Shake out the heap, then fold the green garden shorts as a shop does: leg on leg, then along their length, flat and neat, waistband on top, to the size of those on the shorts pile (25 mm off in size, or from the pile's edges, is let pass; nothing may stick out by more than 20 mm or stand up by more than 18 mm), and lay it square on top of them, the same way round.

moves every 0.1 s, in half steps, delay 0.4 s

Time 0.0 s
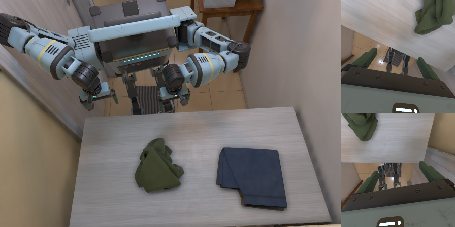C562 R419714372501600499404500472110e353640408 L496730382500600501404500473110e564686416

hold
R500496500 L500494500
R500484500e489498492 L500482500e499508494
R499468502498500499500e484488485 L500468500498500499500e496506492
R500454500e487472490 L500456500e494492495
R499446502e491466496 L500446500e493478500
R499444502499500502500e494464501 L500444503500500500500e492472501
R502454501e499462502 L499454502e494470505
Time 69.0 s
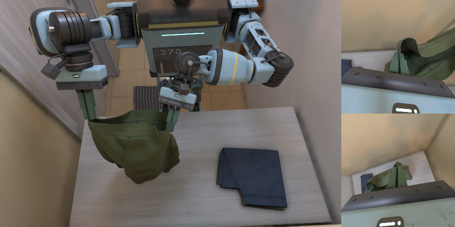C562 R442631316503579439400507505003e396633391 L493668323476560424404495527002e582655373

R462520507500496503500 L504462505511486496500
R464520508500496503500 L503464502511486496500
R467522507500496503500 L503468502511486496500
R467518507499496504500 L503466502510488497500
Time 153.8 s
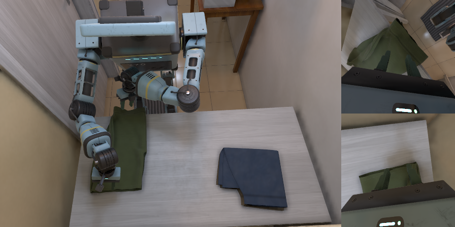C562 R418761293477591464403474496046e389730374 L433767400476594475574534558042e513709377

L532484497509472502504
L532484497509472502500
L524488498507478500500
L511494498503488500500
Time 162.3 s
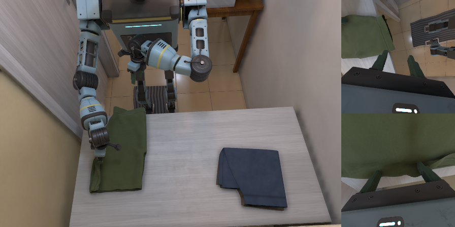C562 R399781341473596498505500400099e387726414 L447746430484596478542527587055e526702412

R468490499499500502496
R488474506495498496500
R509458514492496494500
R520452520490496493500
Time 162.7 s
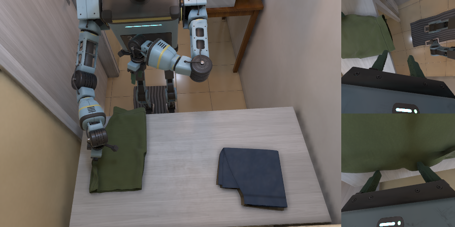C562 R392781340464593498505500400099e385725414 L447746430484596478542527587055e526702412

R523452520489498492496e462504514
R522450517489498492500
R521450519492496491497
R523452520492496491500
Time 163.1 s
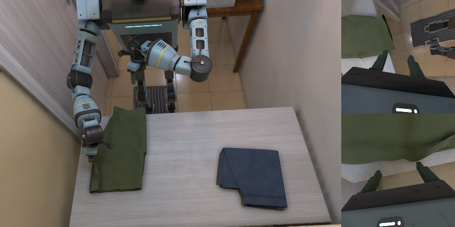C562 R389775342465594494506496400095e378726416 L447746430484596478542527587055e526702412

R521454516492498491500
R513472510495498494500
hold
R500500500500500500500
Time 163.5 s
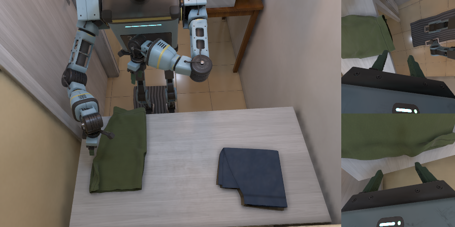C562 R394764346472595485508487401088e371727419 L447746430484596478542527587055e526702412

hold
R501502496500500500488
R507508478491498498500
R513514457484496495475
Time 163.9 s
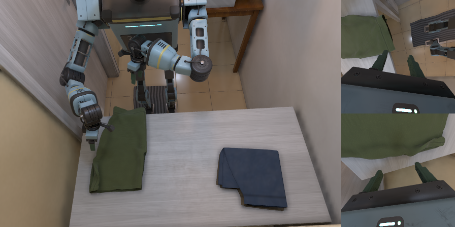C562 R397758348476595481509483402088e369728420 L447746430484596478542527587055e526702412

R514518448480496493500
R515516446479496491462
R515516446478496493500
R514516445479496494467
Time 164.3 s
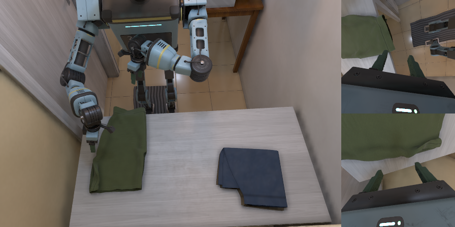C562 R398759345477594476510478403088e369728420 L447746430484596478542527587055e526702412

R515516446479496494500
R515516446479496491483
R514516448479496491500
R514516448479496494487
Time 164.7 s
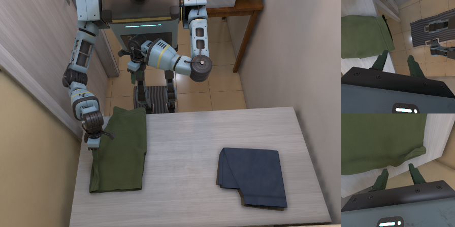C562 R401763333483591462511463408049e372729419 L447746430484596478542527587055e526702412

R514516448479496494500
R516514449478496493488
R516514449478496493500
R513518450480496493500
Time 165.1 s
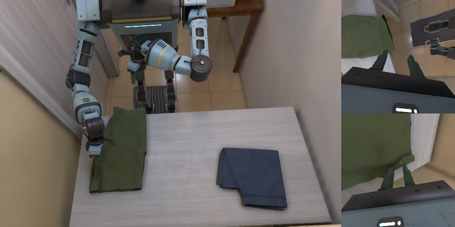C562 R404766321489585448511449415018e376729418 L447746430484596478542527587055e526702412

R507530465488498496500
R500544483
R499552492
R495548494
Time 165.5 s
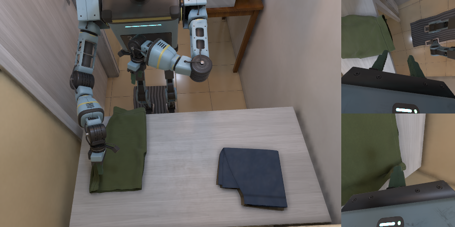C562 R407770310494576435511436424000e381730417 L447746430484596478542527587055e526702412

R486530495
R477508497
R471498498
R470498500
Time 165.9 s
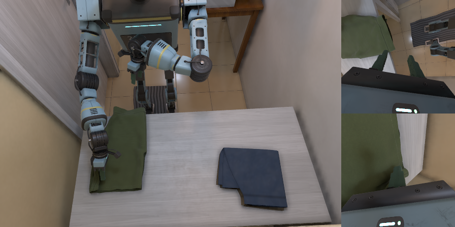C562 R408780306496574433510433426000e387730416 L447746430484596478542527587055e526702412

R471498498
R471498498
R476496499
R476496499500500503500
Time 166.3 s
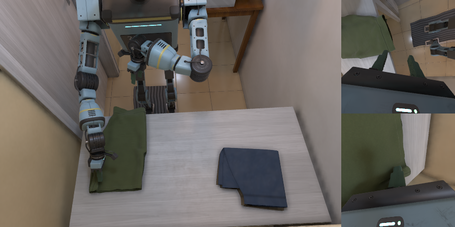C562 R403782305496574432511433426000e386730416 L447746430484596478542527587055e526702412

R474498501499500504500
R474498501499500504500
R476496499501500506500
R476496499501500506500
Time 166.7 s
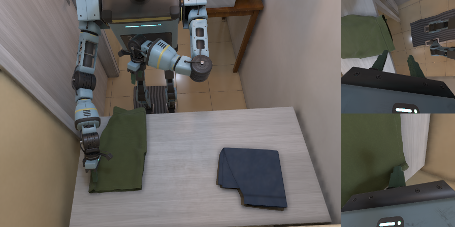C562 R397781305495574433511433426000e383730417 L447746430484596478542527587055e526702412

R476498499499500504500
R476494502499500504510
R488472509500500503508
R499450514503500502505
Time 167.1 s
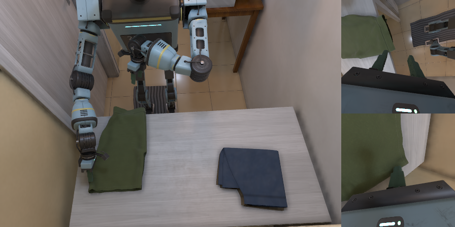C562 R391780305493573433513434426000e381729417 L447746430484596478542527587055e526702412

R507442518504502501500
R509444522506502499508
R526454535
R543464550503500500516
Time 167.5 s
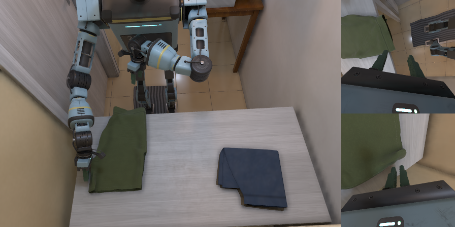C562 R388776306491573433515434426010e377729418 L447746430484596478542527587055e526702412

R551472556504500501500
R552470554504500501507
R553472555
R549474552503500500500
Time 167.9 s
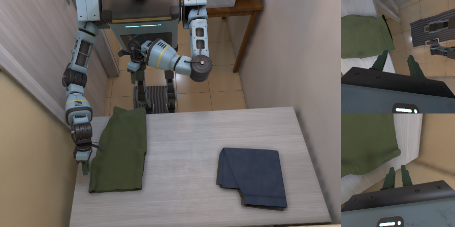C562 R392765313490575435514436424025e371729420 L447746430484596478542527587055e526702412

R530484533
hold
hold
hold
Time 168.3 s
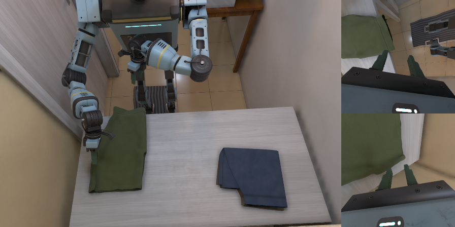C562 R403758325490577437515438423033e368732423 L447746430484596478542527587055e526702412

hold
hold
hold
Re519518504
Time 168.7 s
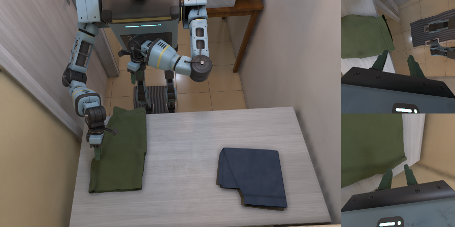C562 R406757328490577437515439422033e368733424 L447746430484596478542527587055e526702412

Re536534509
R502502501e542536511
Re544532511
R500500500500502500500e546530512
Re547528511
R498500499e547526511
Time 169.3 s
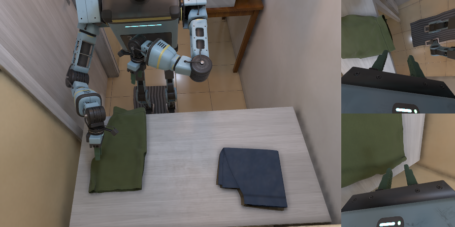C562 R406757328490577437515439422033e372737425 L447746430484596478542527587055e526702412

Re537518508
hold
hold
hold
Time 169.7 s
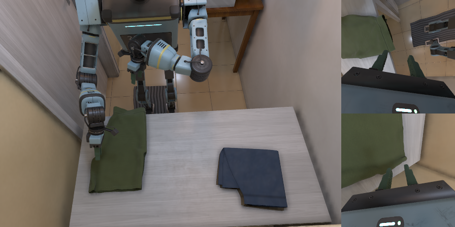C562 R406757328490578438514439422033e382743427 L447746430484596478542527587055e526702412

R503502530497498498504 L501510498492496501500
R504504558494496495508 L504520495483490500503
R502506570492494494500 L505524496480488500500
R504504568493494492504 L504522495480488500500
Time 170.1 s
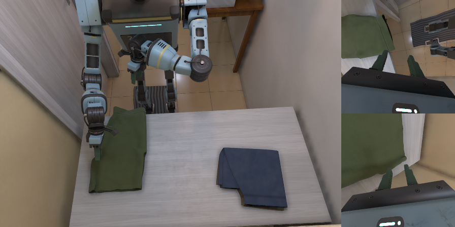C562 R406757327490577438514439422033e386746428 L447746430484596478542527587055e526702412

R505506566493496492500 L505524494480490500500
R506506565492496494505 L506524492480490500503
R505506566492494494500e484532561 L505522496480488500500e474490498
R504504568495494494504e486530562 L505522496480488500500e467472497
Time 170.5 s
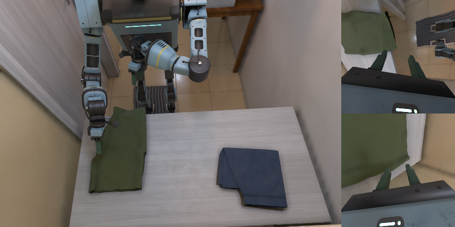C562 R406758337494575434514435425041e382752436 L448749429486593468537535586058e524703412

R504504568495494494500 L504522495480490500500e464468498
R505506566493496492504 L504524495480490500503e460474500
R503506565493496492500 L506524495481490498500e462492504
R503506565492494494504 L506522495481488498500e465510506
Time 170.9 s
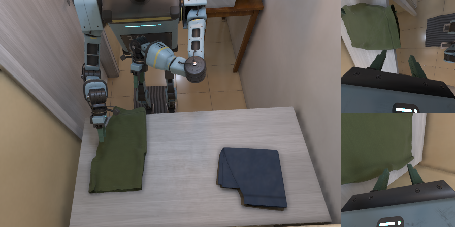C562 R408759352500571430514430429050e378760449 L449754428489587453530548582061e520703412

R505504566492494494500 L505522496480488500500
R505506566493494492504 L505522496480490500504
R505504566493494492500 L504522495483494502500
R505506566494496495500 L500522493489496504500
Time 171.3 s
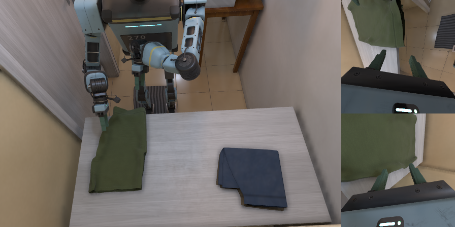C562 R408760367507568427513426433058e374765464 L450759426493579439524561576064e512699412

R504516558492498497500 L499522492491498506500
R501526548492500497504e496496582 L499522492490500507503
R498528546494500498500e498492582 L499522492488500506500
R498528546493500500500 L500522493489498504500
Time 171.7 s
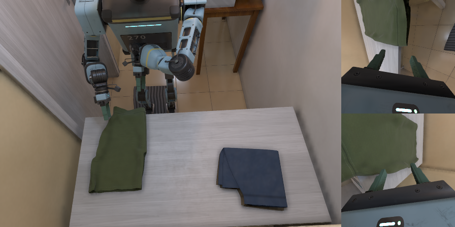C562 R409761382513563423512422438066e369767481 L451764425498569428518571568068e505703414

R498528546493500500500 L500522493491498506500
R499530547493500500503 L499522492491498506503
R501528546491500498500 L499522492490498507500
R501528546492500497500 L500522493488500506500
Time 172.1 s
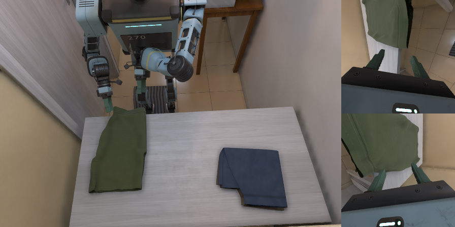C562 R410765392515559420510419442070e367766499 L451768424495564423515576563071e504706415

R498530546494500498500 L500522493489500504500
R498530546493500500504 L499522492491498506503e498526509
R498528546491500498500 L499520492490498507500e504532508
R500526543493500500500 L500520493491500506500e506530509
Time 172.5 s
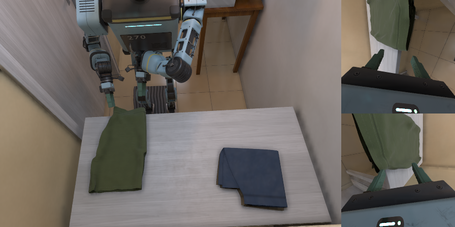C562 R410772404516553417510415448073e366761516 L450774422494556418510582556074e502710416

R499516527496500499500 L501512496493500502500
hold
R500502500
hold
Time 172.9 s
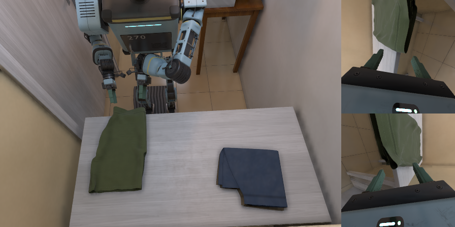C562 R409778414517548414509412453077e368754532 L450779420492549413505587549077e501715418

hold
R500500500
R501504496500500500505 L498504496499500502503
R506510489496500499500 L498512489496500502500e508514503
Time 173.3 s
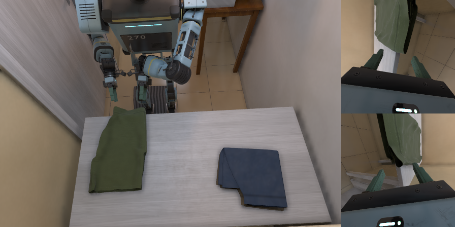C562 R409780417517546413508411455077e370751536 L450780419492546412504589546077e502717419

R509512484494500498506 L499518484494500501504e511522506
R509514482494500498500 L500518483493500500500e511522506
R507514480493500500506 L499516482493500500506e508520506
R509516482493500500500 L498518483493500500500e510522507
R509514482493500500505 L499518482493500500500e508522509
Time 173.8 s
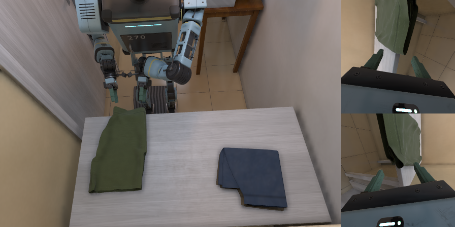C562 R410782416517545412508411456087e371752536 L450782418491545411504589545077e502719419

R508514483494500498500 L500518483494500501500e508520509
R507512480494500498500 L499514482493500502500e510518507
R507508478493500500500 L497510478492500501500e508514506
R505504476491500498500 L497506475493500500503e509512504
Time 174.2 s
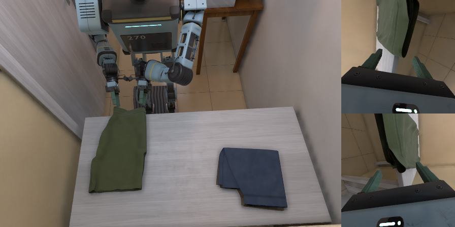C562 R412785412517540410507408461098e375755533 L450786414492540409504592539083e504723421

R504502475491500498500 L497502475493500500500e510510503
R505504476493500500500 L498502476492500501500e509510504
R505504476493500500500 L498504476492500501500e509510504
R505502476492500497500 L499504474492500501500e509512504
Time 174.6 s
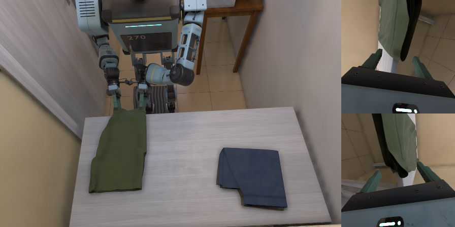C562 R414787407518535408506406466098e379758531 L449788409492534406503594534083e506727422

R505504476492500497500 L497504475492500501500e509512504
R504502481494500498500 L497502480e508508503
R502502491497500500500 L499500492497500500500
hold
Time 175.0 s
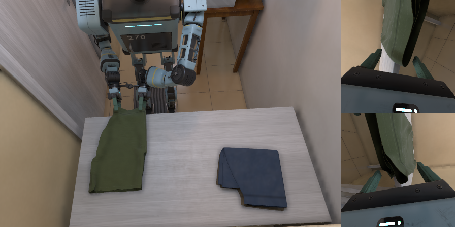C562 R415788402518529406505404472098e382761527 L449789404492529405503596529086e508730423

L500500500
hold
hold
R497498500500500500488 L500500500500500500489
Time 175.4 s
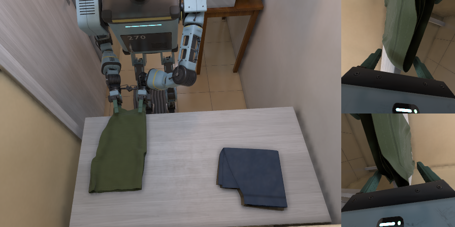C562 R415788399518525405504403475098e384763524 L448790401492525404502597525086e509732424

R494498501500500500477 L502498501500500500479e510508503
R494498501 L500496503e515512504
R499498502500500500484 L500496503500500500488e514510505
L499496502e511508506
R499498502500500500488 L500496500500500500490e512510504
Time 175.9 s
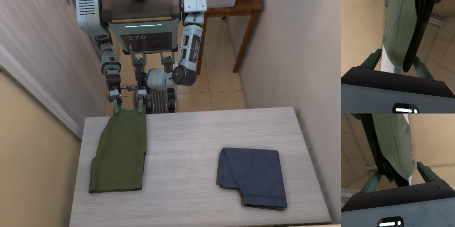C562 R415788399518525405505403475094e384762524 L448790401491525404502597525082e509732424

Le512510504
R499498502500500500489 L499496502500500500490e511510506
R502496501 Le511510506
R502498501500500500490 L502496501500500500490
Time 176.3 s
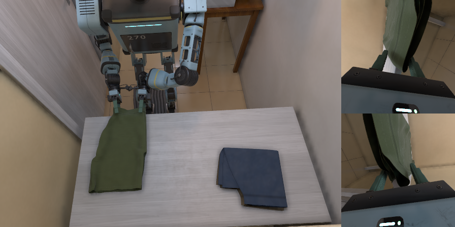C562 R415787399518525405505403475063e383762525 L448789401491525404502597525056e512734425

R500498500500500500490 Le511508506
R499498502500500500490 L500496500500500500490e514512508
R499498502500500500490 L500498500e511512508
R499500502500500500490 L500496500498500499492e510510507
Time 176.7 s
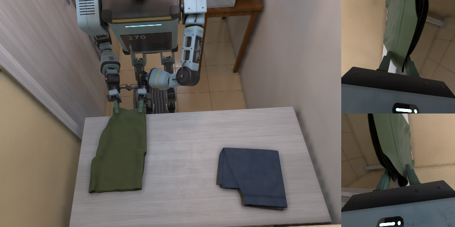C562 R414787399518526405505403475041e383762525 L448788401491526404502597526036e514736426

R500504503500500500490 L502500501498500499492e508512509
R500508503500500500494 L500506503e508514509
R500504500500500500494
R500502500
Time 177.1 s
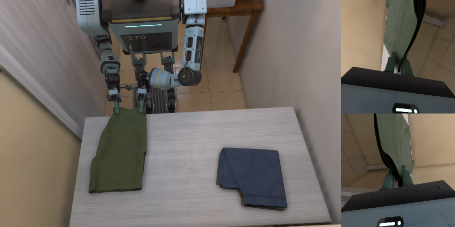C562 R414787400518526405505403475021e383762525 L448787401491526404502597526016e517738428

hold
hold
R500500500500500500490
R500498500 L499498502502500501500
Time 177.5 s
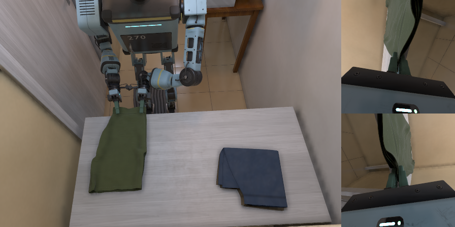C562 R414788400519525405505403475006e383762525 L448788402492525404502597525007e518741429

R499484504505502496500 L499486504504500505500e515506504
R500472507508502493500 L501472506507500508500e527510508
R501478506506500495500 L501478506
L500492503502500501500
L500500500
hold
